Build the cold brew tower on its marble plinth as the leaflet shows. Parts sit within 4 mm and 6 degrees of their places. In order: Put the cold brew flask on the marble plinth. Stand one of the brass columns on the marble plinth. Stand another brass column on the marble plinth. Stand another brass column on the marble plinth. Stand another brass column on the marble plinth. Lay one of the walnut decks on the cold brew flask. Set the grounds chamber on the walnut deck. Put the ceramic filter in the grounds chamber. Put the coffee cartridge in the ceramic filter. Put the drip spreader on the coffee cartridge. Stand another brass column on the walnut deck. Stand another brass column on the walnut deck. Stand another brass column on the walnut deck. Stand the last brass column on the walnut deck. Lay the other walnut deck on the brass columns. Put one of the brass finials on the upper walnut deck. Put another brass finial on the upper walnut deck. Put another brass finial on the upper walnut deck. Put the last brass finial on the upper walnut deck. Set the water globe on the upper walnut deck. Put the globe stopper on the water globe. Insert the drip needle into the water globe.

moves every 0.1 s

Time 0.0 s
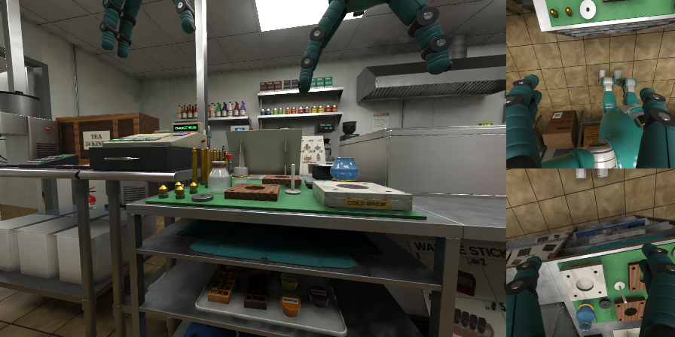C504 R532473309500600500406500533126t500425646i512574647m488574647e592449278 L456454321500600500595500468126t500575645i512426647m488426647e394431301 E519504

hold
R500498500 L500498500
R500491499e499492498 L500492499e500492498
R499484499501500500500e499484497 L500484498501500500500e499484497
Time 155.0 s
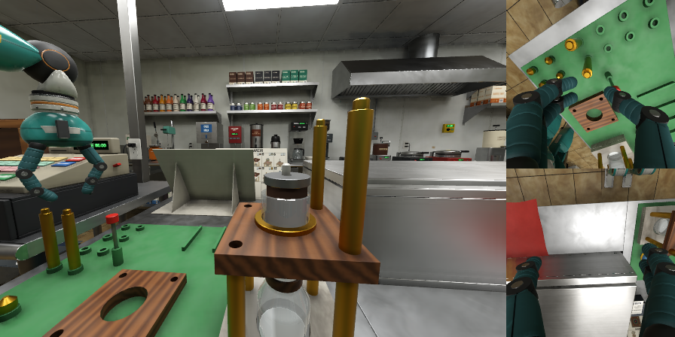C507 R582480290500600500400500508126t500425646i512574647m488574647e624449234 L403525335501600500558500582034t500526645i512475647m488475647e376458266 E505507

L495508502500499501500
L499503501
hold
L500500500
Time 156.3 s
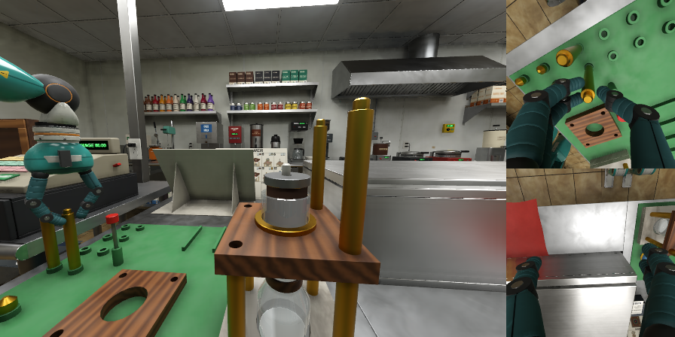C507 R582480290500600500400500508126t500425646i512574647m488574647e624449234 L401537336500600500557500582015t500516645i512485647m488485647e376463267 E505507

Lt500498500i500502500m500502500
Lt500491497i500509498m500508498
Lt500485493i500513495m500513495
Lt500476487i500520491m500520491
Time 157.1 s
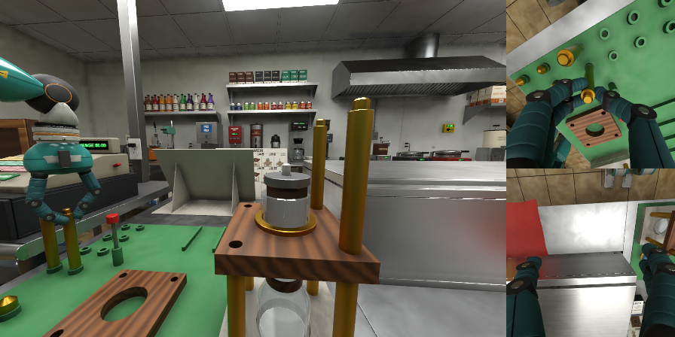C507 R582480290500600500400500508126t500425646i512574647m488574647e624449234 L401536336500600500557500582006t500511644i512489646m488489645e376462267 E505507

L507473499
L516466497500501500500
L529465493500502500500
L540468491500503500500e509484504
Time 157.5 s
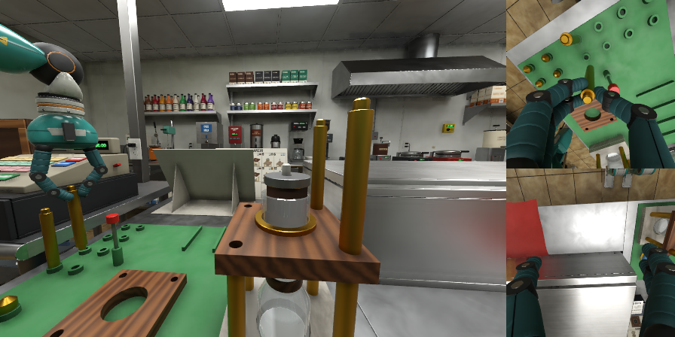C507 R582480290500600500400500508126t500425646i512574647m488574647e624449234 L409523334500600500558500581005t500511644i512489646m488489645e377457267 E505507

L546472490499504500500
L548475490499504500500
L550477490500504500500
L550478489500504500500
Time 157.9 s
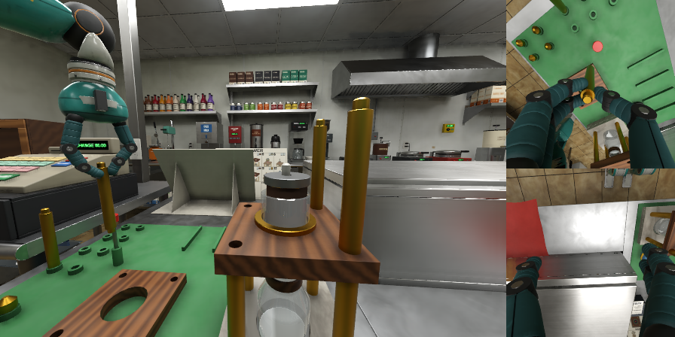C507 R582480290500600500400500508126t500425646i512574647m488574647e624449234 L429511330500600500563500578005t500511644i512489646m488489645e384452271 E505507

L550478489499504500500
L550479489499504500500e525487514
L551480490500504499500e528486514
L551480490500504499500e530487514
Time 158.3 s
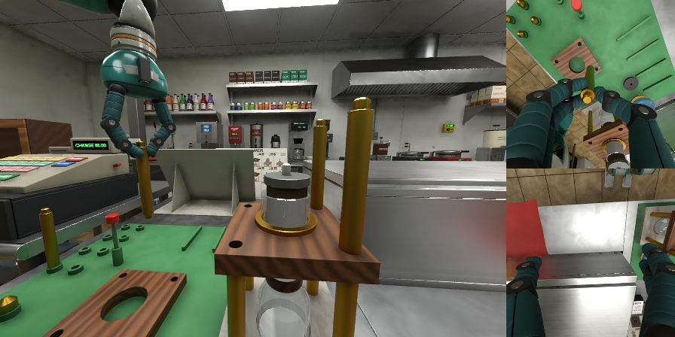C507 R582480290500600500400500508126t500425646i512574647m488574647e624449234 L452502325500600500568500574005t500511644i512489646m488489645e395447278 E505507

L551481489500504500500
L551482489500504500500
L551482490500504500500
L551483489499504499500
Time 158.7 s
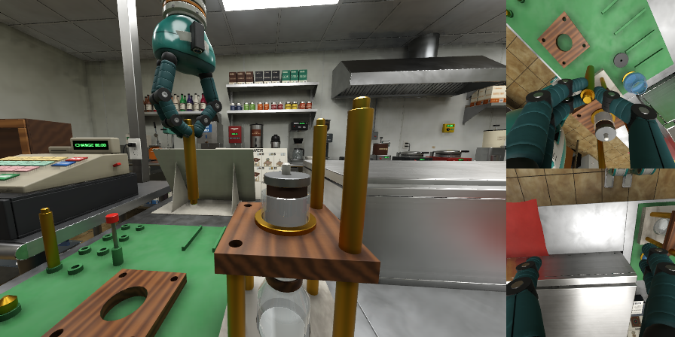C507 R582480290500600500400500508126t500425646i512574647m488574647e624449234 L474494321500600500572500569005t500511644i512489646m488489645e410442284 E505507

L550486489500504499500
L545490491500504500500
L532496493500503500500
L518502496
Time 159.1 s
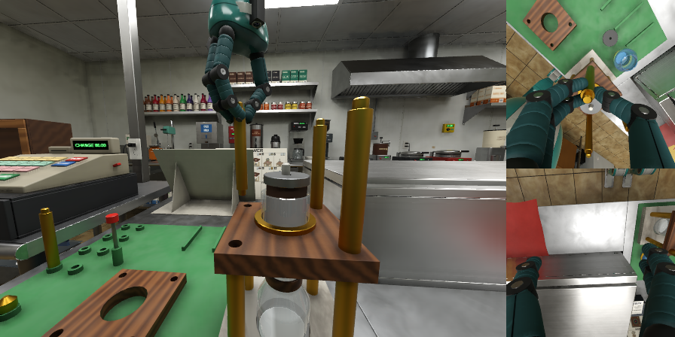C507 R582480290500600500400500508126t500425646i512574647m488574647e624449234 L493490317500600499576501565005t500511644i512489646m488489645e426439287 E505507

L507503499
hold
hold
L500500500
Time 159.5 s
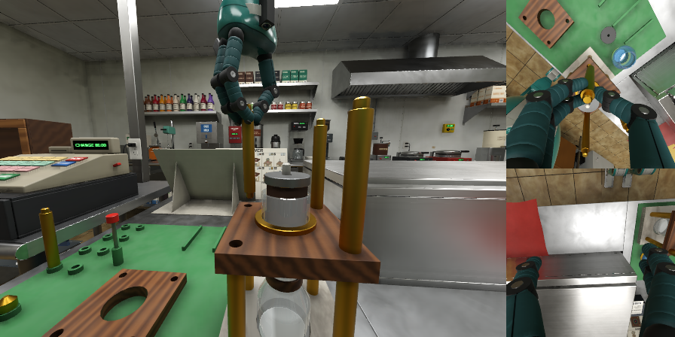C507 R582480290500600500400500508126t500425646i512574647m488574647e624449234 L495490317500600500576500565005t500511644i512489646m488489645e427440287 E505507

hold
L499502499
L498504499
L498505499e498499499
L499505499
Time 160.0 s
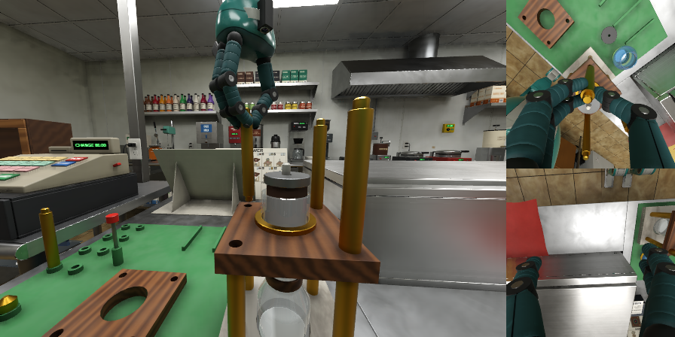C507 R582480290500600500400500508126t500425646i512574647m488574647e624449234 L494492316500600500576500565005t500511644i512489646m488489645e426440287 E505507

L500505499500501500500
L499506500
L499506500
L500505500
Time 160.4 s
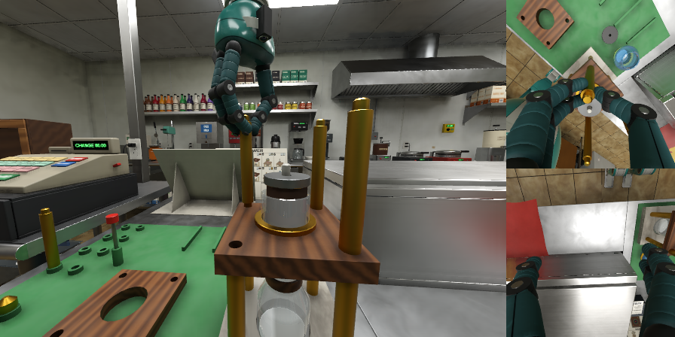C507 R582480290500600500400500508126t500425646i512574647m488574647e624449234 L494495316500600500576500565005t500511644i512489646m488489645e426441287 E505507

L500505500
L500504500
hold
L500502500
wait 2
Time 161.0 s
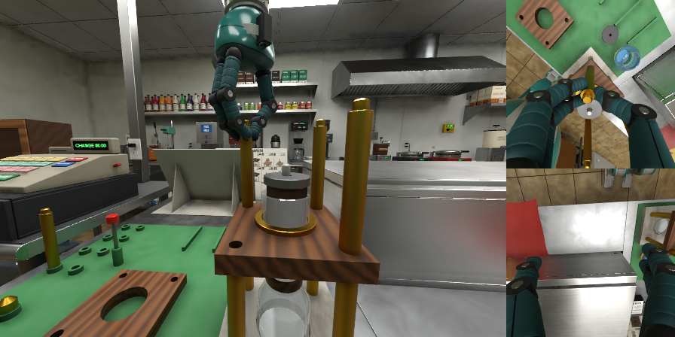C507 R582480290500600500400500508126t500425646i512574647m488574647e624449234 L494496316500600500576500565005t500511644i512489646m488489645e426442287 E505507

L500500500
hold
hold
L500500500
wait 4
Lt500484492i500515493m500514494
Lt500494498i500505498m500505498
Lt500501500i500499500m500499500
Lt500502500i500498500m500498500
Lt500503500i500497500m500497500
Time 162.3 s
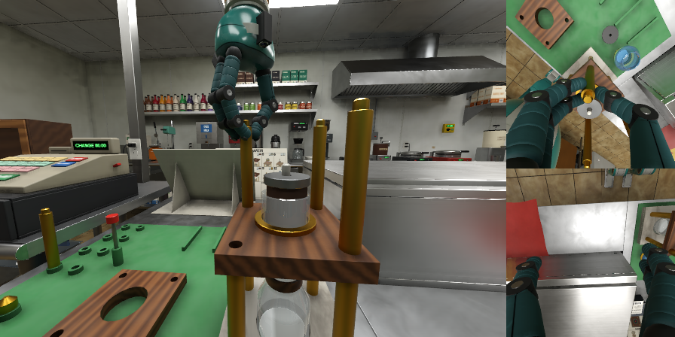C507 R582480290500600500400500508126t500425646i512574647m488574647e624449234 L494496316500600500576500565011t500514644i512486646m488487646e426441287 E505507

Lt500503500i500496500m500496500
Lt500509500i500491500m500491500
Lt500509501
Lt500506501m500494501
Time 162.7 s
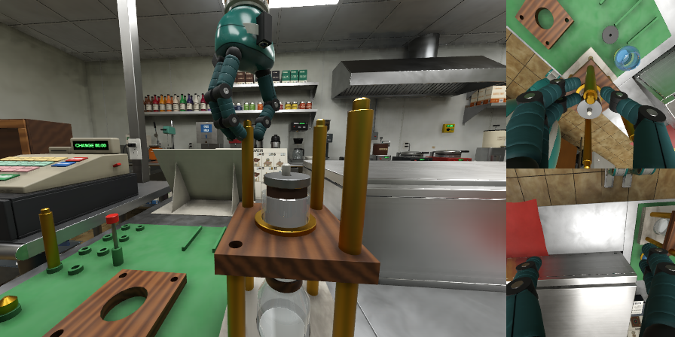C507 R582480290500600500400500508126t500425646i512574647m488574647e624449234 L494496316500600500576500565027t500522645i512478646m488479646e426441287 E505507

hold
L500499500
L500494500
L500486500t500503501i500498501m500498500
L500475500
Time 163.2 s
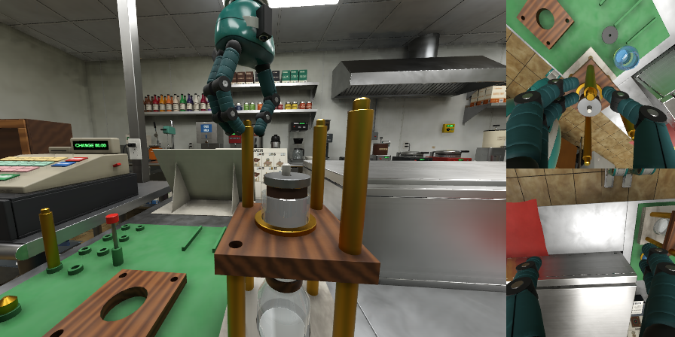C507 R582480290500600500400500508126t500425646i512574647m488574647e624449234 L494493316500600500576500565030t500524645i512477646m488477647e426440287 E505507

L498467500t500502500m500498500
L488473501500501500500i500499500
L476487504500503500500
L463500508500505500500
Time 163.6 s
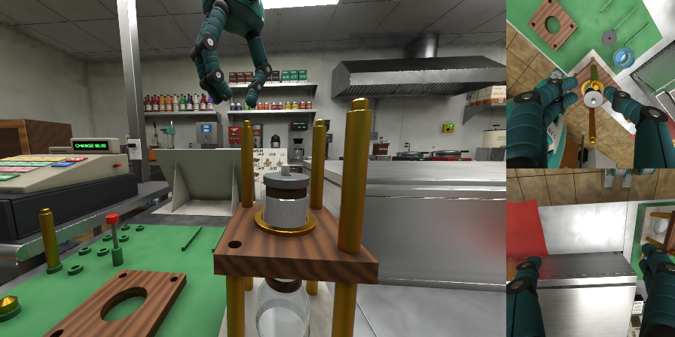C507 R582480290500600500400500508126t500425646i512574647m488574647e624449234 L489483317500600500578500563034t500526645i512475647m488475647e423437285 E505507

L453509510500507500500
L449515510500508500500
L449518510500508500500
L449519510500507501500e463511488
